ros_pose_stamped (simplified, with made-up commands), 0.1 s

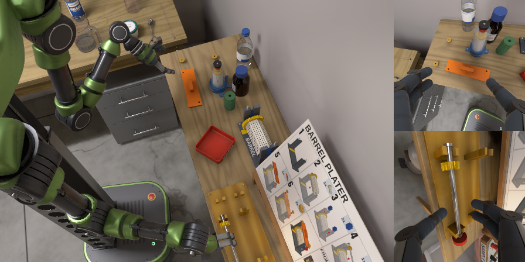R 524 -327 70, 63 12 -76, 75 14 64, 41, tips 0 -30 146, 12 28 147, -12 29 147. L 379 382 217, 54 30 -79, 31 -94 -14, 92, tips 0 56 145, 12 -54 146, -12 -54 146. Base. Camera 492 -590 1356, -2 49 -87, 99 -9 -7
right_pose: {position: {x: 0.5240, y: -0.3273, z: 0.0702}, orientation: {x: 0.599, y: 0.723, z: 0.264, w: 0.218}}
right_gripper: {position: 0.0413}
right_thumb: {thumb_x: 0.0000, thumb_y: -0.0298, thumb_z: 0.1459}
right_index: {index_x: 0.0115, index_y: 0.0285, index_z: 0.1469}
right_middle: {middle_x: -0.0115, middle_y: 0.0288, middle_z: 0.1465}
left_pose: {position: {x: 0.3790, y: 0.3820, z: 0.2167}, orientation: {x: -0.936, y: -0.130, z: -0.305, w: 0.115}}
left_gripper: {position: 0.0923}
left_thumb: {thumb_x: 0.0000, thumb_y: 0.0555, thumb_z: 0.1454}
left_index: {index_x: 0.0115, index_y: -0.0538, index_z: 0.1463}
left_middle: {middle_x: -0.0115, middle_y: -0.0538, middle_z: 0.1463}
base: {forward: 0.0000, left: 0.0000, turn_left: 0.000}

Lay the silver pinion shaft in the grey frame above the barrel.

right_pose: {position: {x: 0.5254, y: -0.3267, z: 0.0673}, orientation: {x: 0.599, y: 0.723, z: 0.265, w: 0.218}}
right_gripper: {position: 0.0385}
right_thumb: {thumb_x: 0.0000, thumb_y: -0.0267, thumb_z: 0.1459}
right_index: {index_x: 0.0115, index_y: 0.0255, index_z: 0.1469}
right_middle: {middle_x: -0.0115, middle_y: 0.0263, middle_z: 0.1465}
left_pose: {position: {x: 0.3791, y: 0.3821, z: 0.2166}, orientation: {x: -0.936, y: -0.130, z: -0.306, w: 0.115}}
left_gripper: {position: 0.0928}
left_thumb: {thumb_x: 0.0000, thumb_y: 0.0561, thumb_z: 0.1452}
left_index: {index_x: 0.0115, index_y: -0.0542, index_z: 0.1462}
left_middle: {middle_x: -0.0115, middle_y: -0.0542, middle_z: 0.1462}
base: {forward: -0.0002, left: -0.0002, turn_left: 0.000}
